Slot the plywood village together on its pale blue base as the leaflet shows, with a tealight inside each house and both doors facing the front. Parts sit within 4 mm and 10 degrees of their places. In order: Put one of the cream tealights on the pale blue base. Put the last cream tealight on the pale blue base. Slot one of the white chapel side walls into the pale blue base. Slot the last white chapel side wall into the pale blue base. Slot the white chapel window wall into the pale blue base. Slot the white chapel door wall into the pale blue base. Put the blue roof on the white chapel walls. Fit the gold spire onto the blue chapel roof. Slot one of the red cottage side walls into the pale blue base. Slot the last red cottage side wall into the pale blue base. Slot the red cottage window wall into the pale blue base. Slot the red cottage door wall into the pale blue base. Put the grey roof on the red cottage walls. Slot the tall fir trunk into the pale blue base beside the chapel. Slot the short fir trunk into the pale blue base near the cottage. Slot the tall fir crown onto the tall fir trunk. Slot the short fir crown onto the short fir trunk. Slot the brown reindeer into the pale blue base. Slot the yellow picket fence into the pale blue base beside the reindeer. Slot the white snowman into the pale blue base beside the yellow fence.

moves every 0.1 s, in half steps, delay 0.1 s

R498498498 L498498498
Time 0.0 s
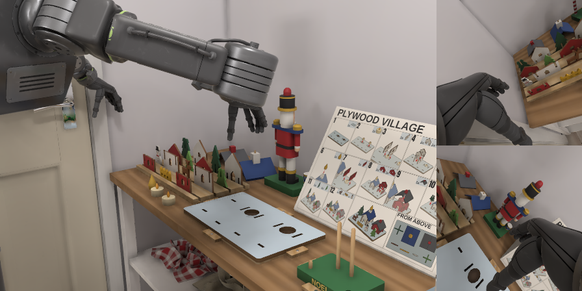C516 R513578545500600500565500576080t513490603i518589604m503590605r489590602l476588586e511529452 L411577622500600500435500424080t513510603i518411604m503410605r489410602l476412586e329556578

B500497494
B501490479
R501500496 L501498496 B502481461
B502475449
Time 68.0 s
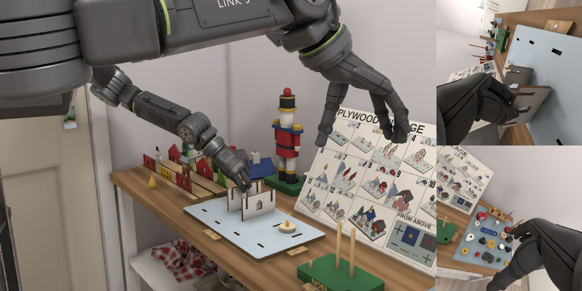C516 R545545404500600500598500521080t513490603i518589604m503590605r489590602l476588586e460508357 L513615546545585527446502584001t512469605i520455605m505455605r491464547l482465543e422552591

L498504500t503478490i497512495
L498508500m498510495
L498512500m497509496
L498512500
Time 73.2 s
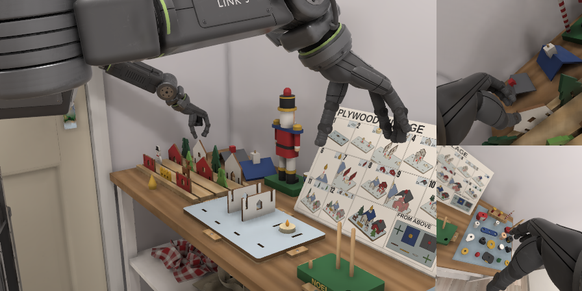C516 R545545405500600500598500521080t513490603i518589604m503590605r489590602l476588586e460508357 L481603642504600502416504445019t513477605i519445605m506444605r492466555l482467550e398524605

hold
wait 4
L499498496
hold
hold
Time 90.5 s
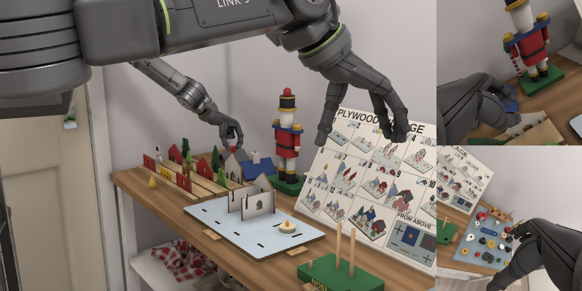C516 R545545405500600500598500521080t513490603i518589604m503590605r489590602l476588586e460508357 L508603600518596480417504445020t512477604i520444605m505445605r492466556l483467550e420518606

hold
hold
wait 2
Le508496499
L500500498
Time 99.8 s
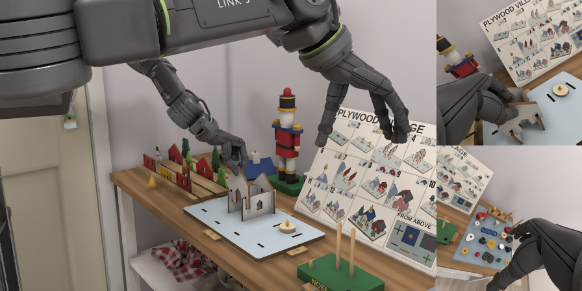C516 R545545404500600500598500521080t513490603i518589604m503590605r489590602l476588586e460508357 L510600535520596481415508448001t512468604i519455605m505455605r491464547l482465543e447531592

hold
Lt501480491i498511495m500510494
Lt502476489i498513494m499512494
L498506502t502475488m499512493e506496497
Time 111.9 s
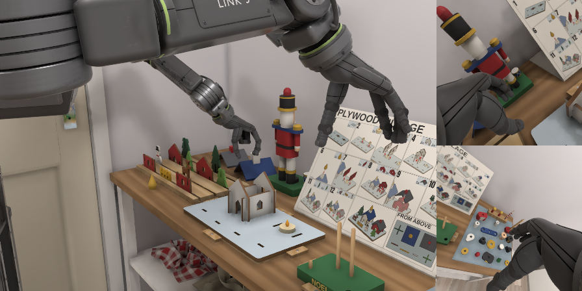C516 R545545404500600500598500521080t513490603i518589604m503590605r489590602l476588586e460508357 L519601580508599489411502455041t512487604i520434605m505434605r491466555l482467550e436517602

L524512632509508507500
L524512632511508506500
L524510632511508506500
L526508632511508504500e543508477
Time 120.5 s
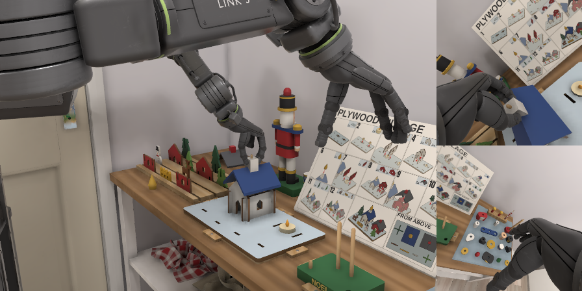C516 R545545404500600500598500521080t513490603i518589604m503590605r489590602l476588586e460508357 L519594539500600500415500448019t513477604i520445606m506445605r492465547l482465543e462517585

L499498504500498500500
hold
hold
Lt502488497i499506498m499506498r499499500
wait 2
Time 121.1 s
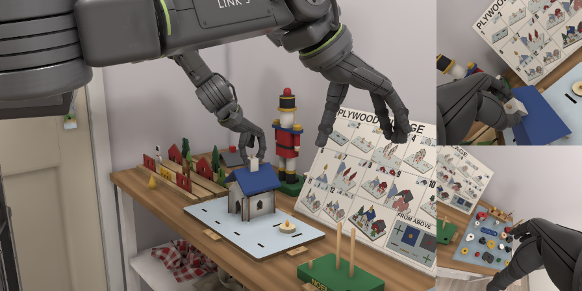C516 R545545404500600500598500521080t513490603i518589604m503590605r489590602l476588586e460508357 L519594540500600500415500447019t513477604i520445606m506445605r492465547l482465543e462517585

L496506501498500498500t502482494i499509497m499508496
L496514501t503478493i498511497m499510496
L496520503498498498500t503477492i498512496
L498522502498498498500m500510496
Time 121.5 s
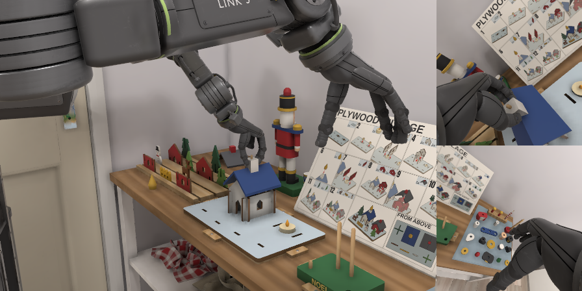C516 R545545404500600500598500521080t513490603i518589604m503590605r489590602l476588586e460508357 L519595540500600500415500447019t513477604i520445605m505446605r491464547l482465543e462518585

L498520502t502478492
L498518500
L498514502
L498512502
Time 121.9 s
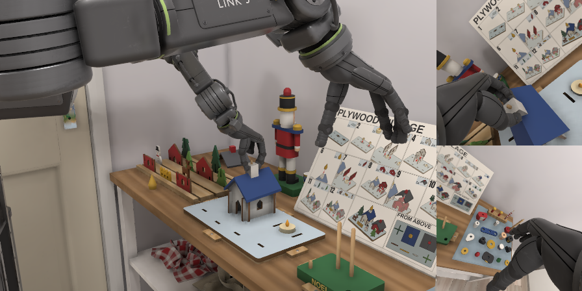C516 R545545404500600500598500521080t513490603i518589604m503590605r489590602l476588586e460508357 L519598540501600499416500446018t513477604i520446605m505446605r491464547l482465543e462520585

L496512503
L496510503
hold
hold
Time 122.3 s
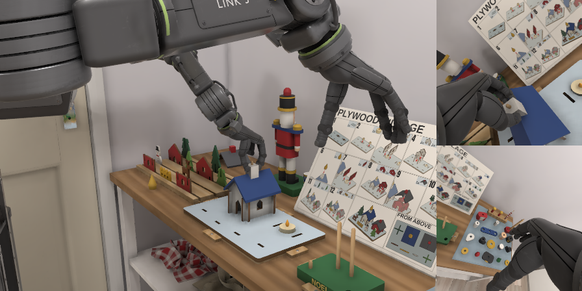C516 R545545404500600500598500521080t513490603i518589604m503590605r489590602l476588586e460508357 L519599540501600499416501446018t513477604i520446605m505446605r491464547l482465543e462520584

L494510503
L491512505
hold
hold
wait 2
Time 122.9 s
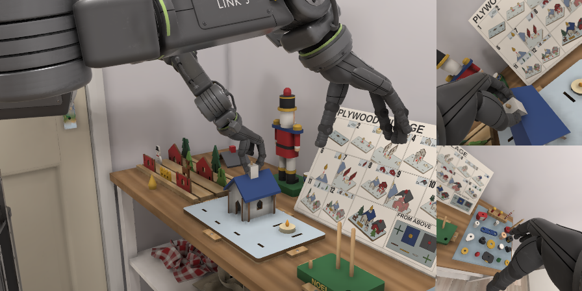C516 R545545404500600500598500521080t513490603i518589604m503590605r489590602l476588586e460508357 L519599540502600499416501446018t513476604i520446605m505445604r491464547l482465543e461520585

L493514505
L493514505
hold
L492512503
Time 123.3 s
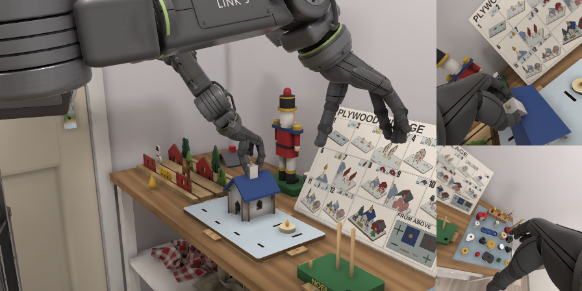C516 R545545404500600500598500521080t513490603i518589604m503590605r489590602l476588586e460508357 L518599541502600499416501446018t513476604i520446605m505445605r491464547l482465543e461520585

hold
hold
Lt501484495i499509497m499508497
Lt500494499i500503499m500503499
Lt500501500i500499500m500499500
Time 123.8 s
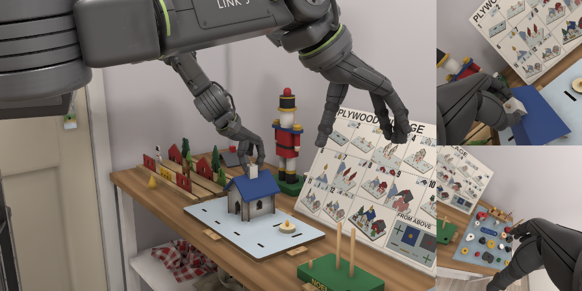C516 R545545404500600500598500521080t513490603i518589604m503590605r489590602l476588586e460508357 L518600541502600499416501446019t513477604i520445605m505445605r491464547l482465543e461521585

Lt500501500i500499500
Lt500502500i500498500m500499500
Lt500503500i500498500m500498500
Lt500507500i500495500m500494500r500501501l500500501
Lt499510500i500494500m500492500r500500503
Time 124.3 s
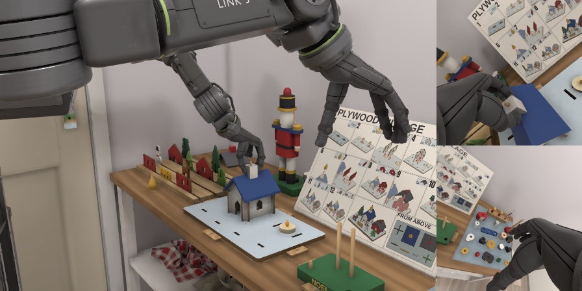C516 R545545404500600500598500521080t513490603i518589604m503590605r489590602l476588586e460508357 L518601541501600499416500446023t513478604i520442605m505442605r491464547l482465543e461521585

Lt499511501m500494500r500501503l501502504
L496504501t499511501m500498500r501502504l501503504
L496500501t499510501r500501505l501501504
L498482500r500501504l500500503
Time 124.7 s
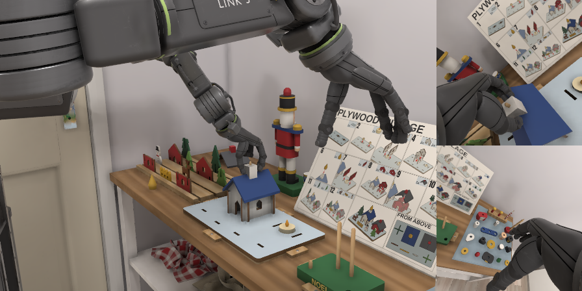C516 R545545404500600500598500521080t513490603i518589604m503590605r489590602l476588586e460508357 L518601541501600499416500446035t513484604i520436605m505436605r492466551l482467547e461521585

L500460500r500500503e503474504
L502440500t500500501
L500434500t500496500r500500501l500500501
L498450500t501495500
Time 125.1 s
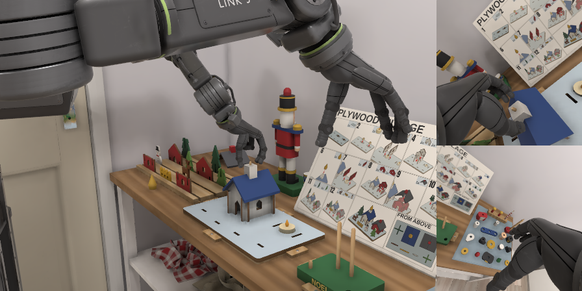C516 R545545404500600500598500521080t513490603i518589604m503590605r489590602l476588586e460508357 L518594541501600499416500446042t512491605i520436605m505436605r492466555l482467549e461518586

hold
Lt500498500
hold
Lt500499500
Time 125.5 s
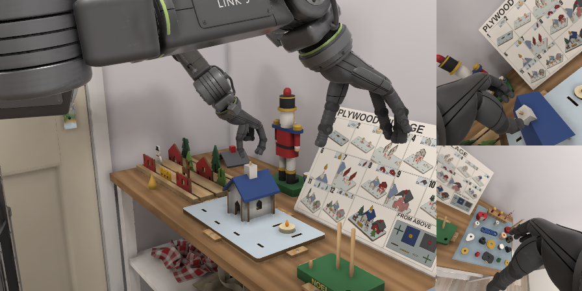C516 R545545404500600500598500521080t513490603i518589604m503590605r489590602l476588586e460508357 L518589541501600499416500446037t513486605i520436605m505436605r491466555l482467550e460514587

hold
L491496505500506500500t500502500i500497500m500497500
L478490515500516500500
L464492528500528500500
L453500539500536500500
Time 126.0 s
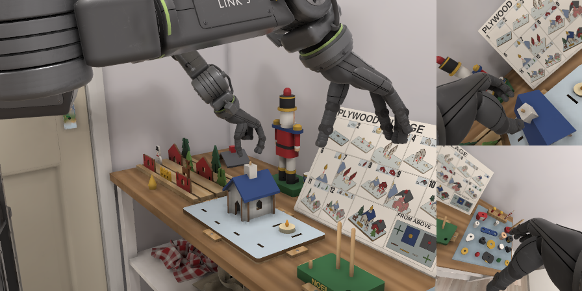C516 R545545404500600500598500521080t513490603i518589604m503590605r489590602l476588586e460508357 L516588542501600499412500453041t512487605i520434605m505433605r491466555l482467550e457513590

L444512547500542500500e427488554
L440518547500546500500e421488552
L440522547500548500500e416490549
L440522547500548500500e410496546
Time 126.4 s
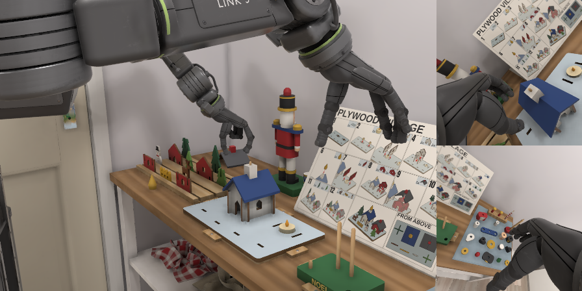C516 R545545404500600500598500521080t513490603i518589604m503590605r489590602l476588586e460508357 L507591550501600499403501476042t512488605i520434605m505433605r491466555l482467550e444512599

L440522547500548500500e405504541
L440522547500548500500e404508535
L440522547500548500500e407506528
L440522547500548500500e412504521
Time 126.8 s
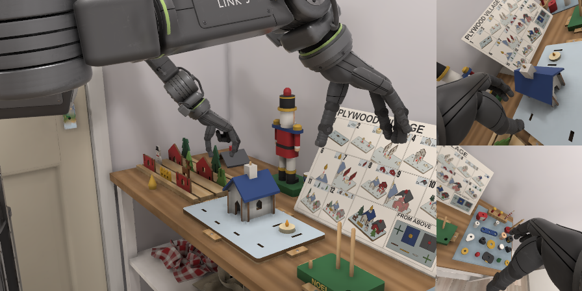C516 R545545404500600500598500521080t513490603i518589604m503590605r489590602l476588586e460508357 L498594557500600499400500501042t512488605i520434605m505433605r491466555l482467550e432512604

L440522547500548500500e420500516
L440522547500548500500e425494513
L440522547500548500500e434496508
L440520547500548500500e442490507
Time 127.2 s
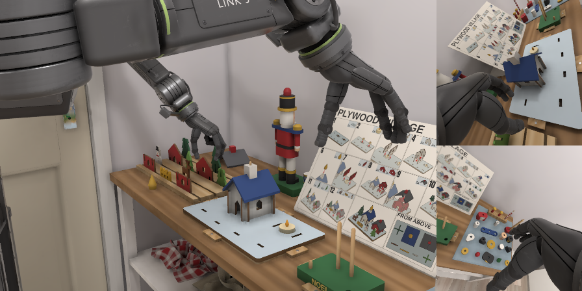C516 R545545404500600500598500521080t513490603i518589604m503590605r489590602l476588586e460508357 L488598564500600499404500528042t512488605i520434605m505433605r491466555l482467550e417512607

L442520547500546500500e452492503
L444520547500546498500e458498500
L446520547500546498500
L444520547500548498500
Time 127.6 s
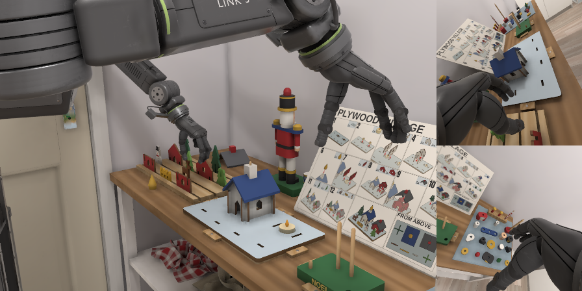C516 R545545404500600500598500521080t513490603i518589604m503590605r489590602l476588586e460508357 L478602573499600499417500555042t512488605i520434605m505433605r491466555l482467550e406511608

L444520545500548498500
L444520543500548498500
L444520543498550498500
L442520545498550498500
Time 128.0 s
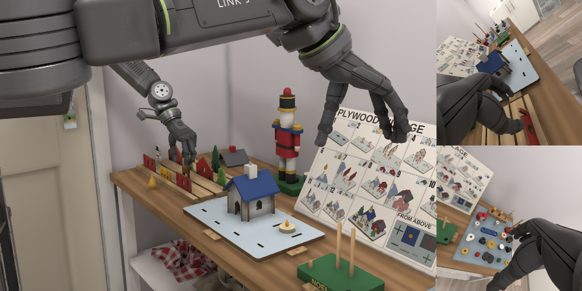C516 R545545405500600500598500521080t513490603i518589604m503590605r489590602l476588586e460508357 L469606580499600500432500573042t512488605i520434605m505433605r491466555l482467550e403511608

L442518545500550498500
L442520545500548500500
L442520545500548500500
L442522545500548500500
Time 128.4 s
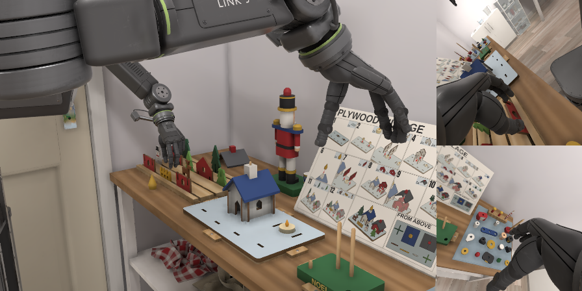C516 R545545405500600500598500521080t513490603i518589604m503590605r489590602l476588586e460508357 L459610589500600499458501591042t512488605i520434605m505433605r491466555l482467550e401512608

L444522545500548500500
L447520540502548500500
L453522537502544500500
L455532535502536500500
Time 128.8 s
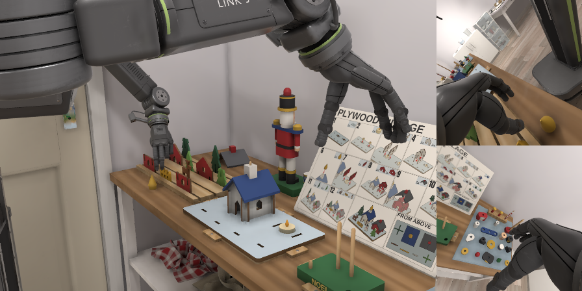C516 R545545405500600500598500521080t513490603i518589604m503590605r489590602l476588586e460508357 L450613596500600499484501599042t512488605i520434605m505433605r491466555l482467550e403513608

L462536528500526502500
L474526518
hold
L496502503502502500500
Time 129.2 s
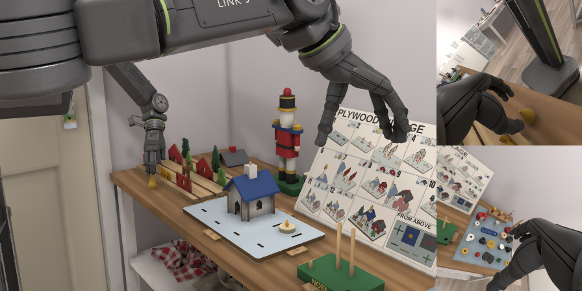C516 R545545405500600500598500521080t513490603i518589604m503590605r489590602l476588586e460508357 L445618599500600499495501600042t512488605i520434605m505433605r491466555l482467550e406515608

hold
hold
L498516500
L498534500
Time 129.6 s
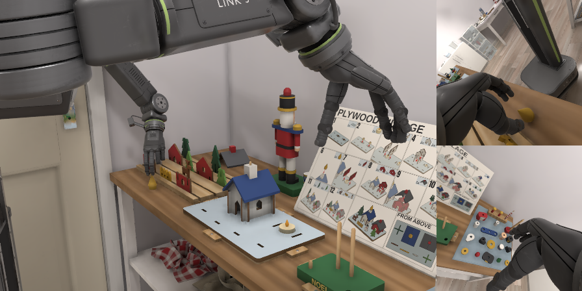C516 R545545405500600500598500521080t513490603i518589604m503590605r489590602l476588586e460508357 L445618599500600500496500600042t512488605i520434605m505433605r491466555l482467550e407516608

L498548500
L498550500e525538492
L498550500e521540491
L498546498e515540490
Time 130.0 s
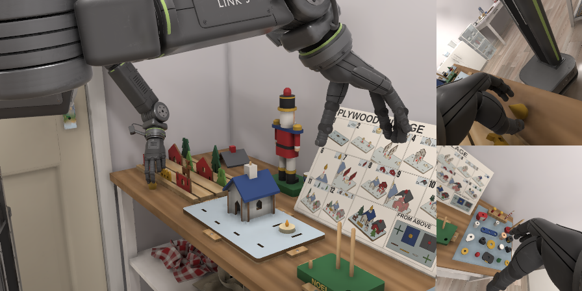C516 R545545405500600500598500521080t513490603i518589604m503590605r489590602l476588586e460508357 L445626600499600500496500600042t512488605i520434605m505433605r491466555l482467550e410520607

L498532498
hold
hold
hold
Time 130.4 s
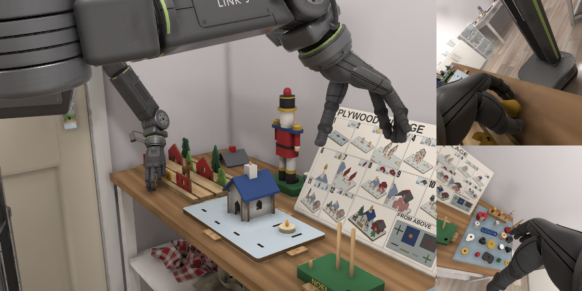C516 R545545405500600500598500521080t513490603i518589604m503590605r489590602l476588586e460508357 L445631599500600500496500600042t512488605i520434605m505433605r491466555l482467550e412525606

hold
hold
hold
L500498498
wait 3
Lt500496500i500503500m500502500
Lt500494500i500505500m500504500
Lm500504500
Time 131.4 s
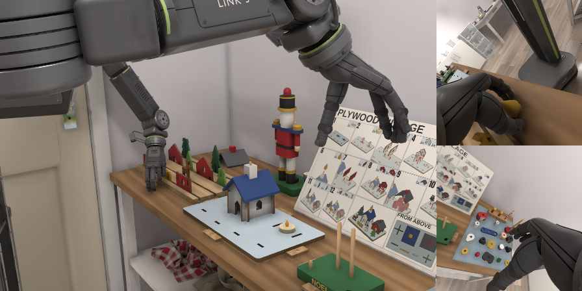C516 R545545405500600500598500521080t513490603i518589604m503590605r489590602l476588586e460508357 L445631599500600500496500600039t513486605i520435605m505434605r491466555l482467550e412525606

Lt500495500i500505500m500504500
Lt500495500i500505500m500504500
Lt500495500i500505500m500504500
Lt500495500i500505500m500504500
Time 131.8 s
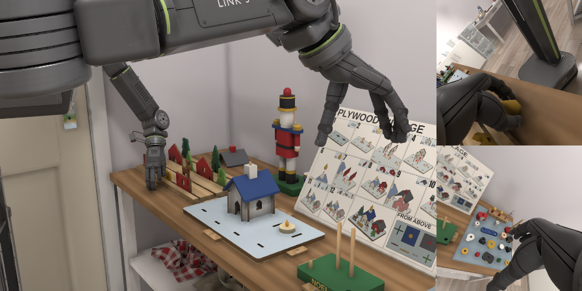C516 R545545405500600500598500521080t513490603i518589604m503590605r489590602l476588586e460508357 L445631599500600500496500600026t513479605i520442605m505440605r491466555l482467550e412525606

Lt500495499i500505500m500504500
Lt500495499i500505500m500504500
Lt500500499i499500500m500504500
Lt500499500i499502500m500501500
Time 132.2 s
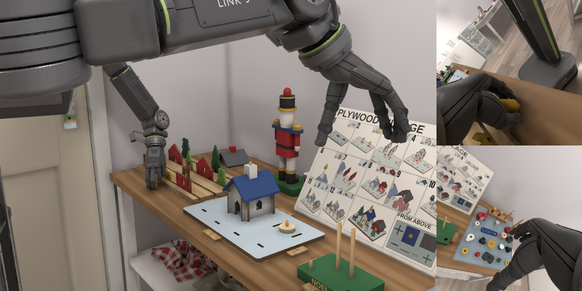C516 R545545405500600500598500521080t513490603i518589604m503590605r489590602l476588586e460508357 L445631599500600500496500600020t512476604i520445606m505443605r491466555l482467550e412525606

Lt501492498i499504499m500502499r500500499l501500499
Lt501486496i499507498m500504498r500500497l501500498
Lt501489497i500505498m500503498
L500498498t501490497i500506498m500504498l501500498
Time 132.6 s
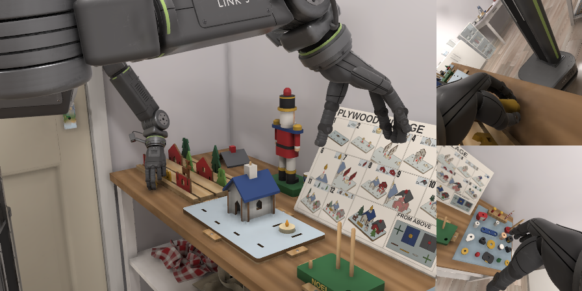C516 R545545405500600500598500521080t513490603i518589604m503590605r489590602l476588586e460508357 L445631599500600500496500600018t512475604i520446605m505444605r492466554l482467548e412525606

L500488498m500505499r500500498l500500498
L498476498t501490498r500500498
L498462500r500500498l500500498
L498456500r500500498
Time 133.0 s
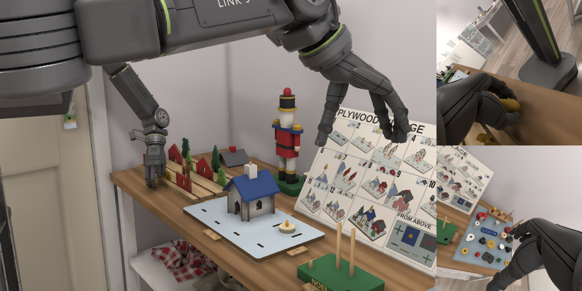C516 R545545405500600500598500521080t513490603i518589604m503590605r489590602l476588586e460508357 L445629599500600500496500600017t512475604i521446605m506444605r492466551l482467546e412524606

L498464500t501489497r500500498l500499498
Lr500499498
hold
hold
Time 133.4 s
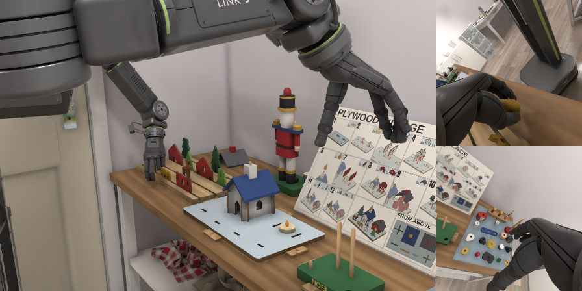C516 R545545405500600500598500521080t513490603i518589604m503590605r489590602l476588586e460508357 L445623599500600500496500600017t512475604i521446605m506444605r492466549l482466544e408520607

Lt502489497m499505498r500499499l500499499
hold
L509490491500498500500
L528472473500494498500
L552458456500490498500r500499499
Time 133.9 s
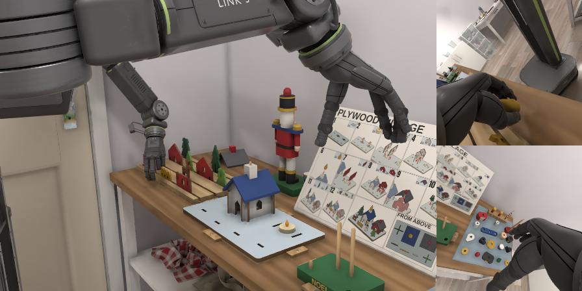C516 R545545405500600500598500521080t513490603i518589604m503590605r489590602l476588586e460508357 L446623599500600500496500600017t513475604i521446605m505444605r492465548l482465543e408519607

L572452439500486498500
L584452429500482500500
L590452424498480500500
L593452421498480500500
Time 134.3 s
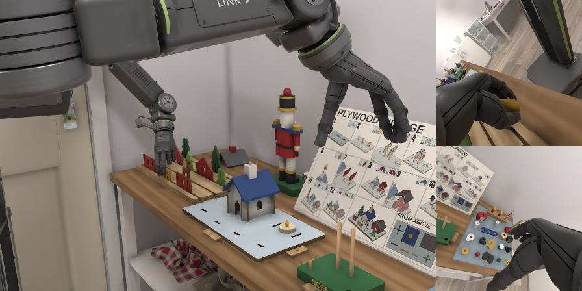C516 R545545405500600500598500521080t513490603i518589604m503590605r489590602l476588586e460508357 L458615589500600500487500599017t513475604i521446605m505444605r492464547l482465543e409517607

L591452421498480498500e536498499
L591452421500480498500e546496497
L591452421500480498500i498507498e552494496
L591452421500480498500t501488496m500505498
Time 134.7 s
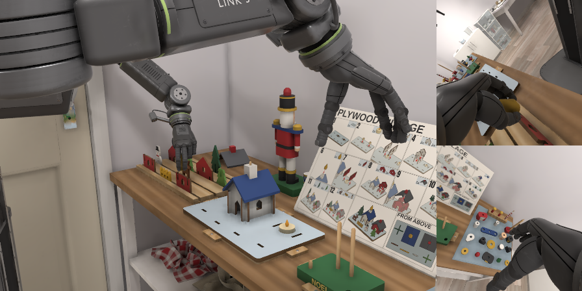C516 R545545405500600500598500521080t513490603i518589604m503590605r489590602l476588586e460508357 L472608578500600500477500597017t513475604i521446605m505444605r492464547l482465543e414517607

L591452421498480498500
L591452421498480498500t501487496i499508498m500506498
L591452421498480498500
L591454421500480498500
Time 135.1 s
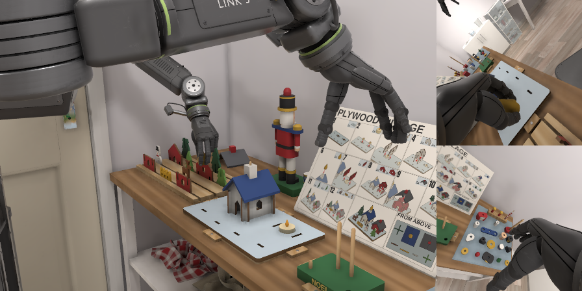C516 R545545404500600500598500521080t513490603i518589604m503590605r489590602l476588586e460508357 L488601565500600500466500594017t513475604i520446605m505444605r492464547l482465543e423516606

L589454422500480498500
L589452422500480498500e586484469
L591452421498480498500e586478465
L582466429498482498500e583480461
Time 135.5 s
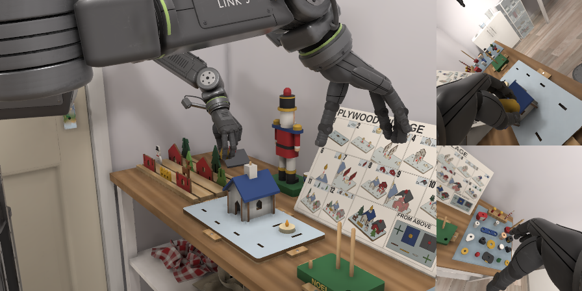C516 R545545404500600500598500521080t513490603i518589604m503590605r489590602l476588586e460508357 L503593552501600500456501590017t512475604i521446605m505444605r492464547l482465543e436515602

L568490441500484498500e573494461
L546506459
L525508478500494498500
L509504491
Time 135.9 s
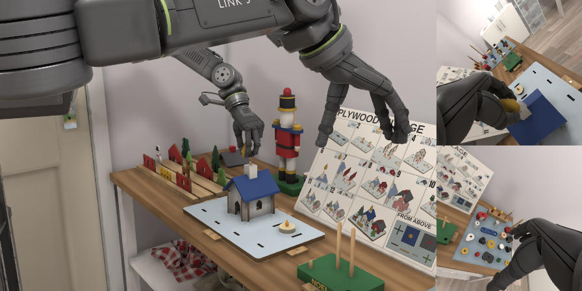C516 R545545404500600500598500521080t513490603i518589604m503590605r489590602l476588586e460508357 L516590542501600499448501585017t512475604i521446605m505444605r492464547l482465543e448513596

hold
hold
hold
hold
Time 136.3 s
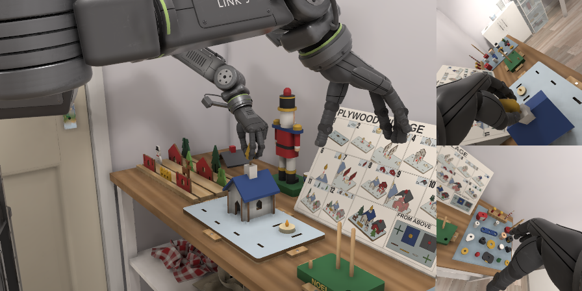C516 R545545404500600500598500521080t513490603i518589604m503590605r489590602l476588586e460508357 L518591540501600499447502585017t512475604i521446605m505444605r492464547l482465543e450513595

hold
L496500503
hold
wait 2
L498504502496500503500
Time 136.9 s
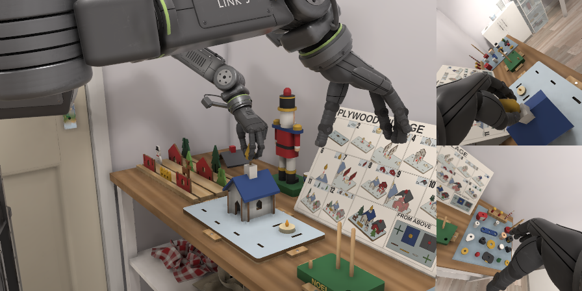C516 R545545404500600500598500521080t513490603i518589604m503590605r489590602l476588586e460508357 L517591540502600499447502585017t512475604i521446605m505444605r492464547l482465543e450513596

L499510504494500503500
L498514502
L498516502
hold
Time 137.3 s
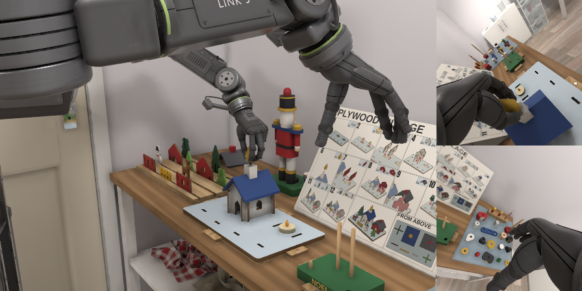C516 R545545404500600500598500521080t513490603i518589604m503590605r489590602l476588586e460508357 L517593541500600497447503585017t512475604i521446605m505444605r492464547l482465543e449515595

hold
hold
hold
Lt502480493i497512496m500510496
L496500501t503476491i497514495m500511495
